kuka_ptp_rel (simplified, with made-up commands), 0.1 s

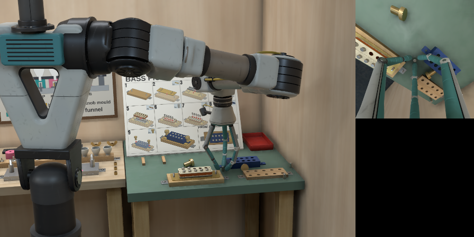R joints 58 64 -75 106 73 -80 107, 518 -380 19, 0 0 -100, 42 -91 0, 18, tips 0 -16 200, 14 8 200, -13 8 200. Torso joints 440. Base. Camera -1154 -473 653, 95 13 -27, 13 -99 -3

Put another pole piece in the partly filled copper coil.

GRIP(7.7)
SET_thumb({thumb_x 0.0, thumb_y 3.0, thumb_z 0.0})
SET_index({index_x -2.5, index_y -1.4, index_z 0.0})
SET_middle({middle_x 2.4, middle_y -1.5, middle_z 0.0})
